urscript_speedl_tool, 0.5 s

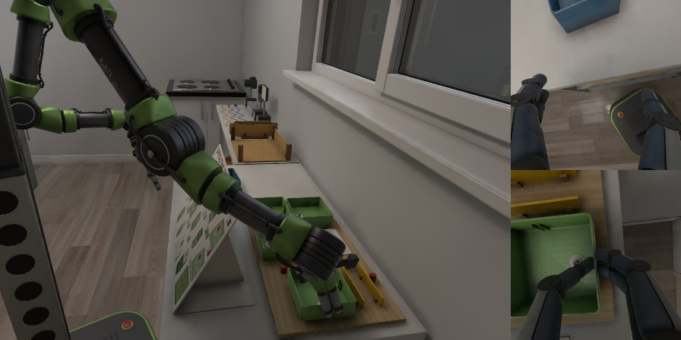R 196 579 555, 35 93 6, 16 0 -99, 0, tips 0 -8 144, 12 6 146, -12 6 146. L -328 566 1169, 52 84 13, -7 19 -98, 126, tips 0 75 145, 12 -74 147, -12 -74 147. Base. Camera 1513, 2 41 91, 100 -5 0

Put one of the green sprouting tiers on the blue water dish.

speedl(in_tool([0.068, -0.091, -0.156, 0.11, -0.21, -0.02]), a=5) # right
rq_move(255) # right
set_thumb([0.000, 0.000, 0.000]) # right
set_index([0.000, 0.000, 0.000]) # right
set_middle([0.000, 0.000, 0.000]) # right
speedl(in_tool([0.000, 0.000, 0.000, 0.00, 0.00, 0.00]), a=5) # left
rq_move(0) # left
set_thumb([0.000, 0.000, 0.000]) # left
set_index([0.000, 0.000, 0.000]) # left
set_middle([0.000, 0.000, 0.000]) # left
set_base([0.000, 0.000, 0.000])
